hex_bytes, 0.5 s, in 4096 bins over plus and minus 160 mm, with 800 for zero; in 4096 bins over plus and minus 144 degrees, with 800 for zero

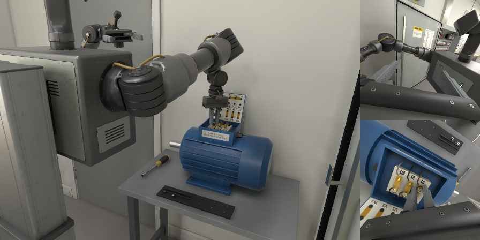R 169 397 1110, 0 100 0, -97 0 -24, 15. L -208 28 1011, 53 7 -85, -85 6 -52, 110. Base. Camera 701, 1 33 94, 100 -2 0

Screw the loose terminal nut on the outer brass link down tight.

7F87FB7FD7FE8024A7DC3800800800800800800000800800800
